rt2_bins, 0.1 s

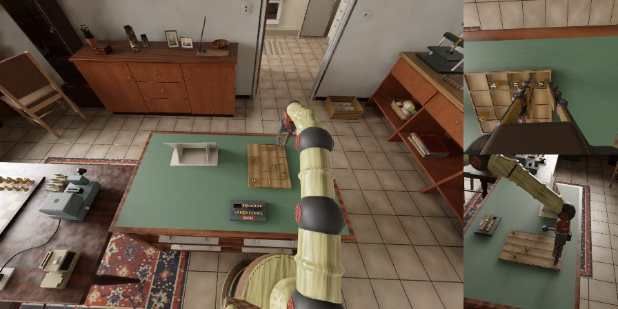R 851 65 65, 0 -1 -100, 20 -98 1, 32. Base. Camera 54 210 943, 58 14 -81, 23 -97 0

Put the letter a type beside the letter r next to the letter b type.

0 128 128 126 128 128 128 194 128 128 128
